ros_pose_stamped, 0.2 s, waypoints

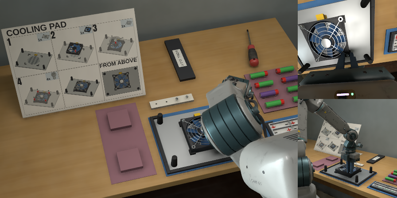R 448 179 46, 1 -1 -100, 23 -97 1, 15. Base. Camera -353 355 1181, 64 5 -77, 7 -100 -1
pose: {position: {x: 0.4479, y: 0.1795, z: 0.0460}, orientation: {x: 0.993, y: 0.114, z: 0.003, w: 0.005}}
gripper: {position: 0.0154}
base: {forward: 0.0000, left: 0.0000, turn_left: 0.000}

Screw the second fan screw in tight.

pose: {position: {x: 0.4481, y: 0.1784, z: 0.0461}, orientation: {x: 0.936, y: 0.351, z: 0.000, w: 0.006}}
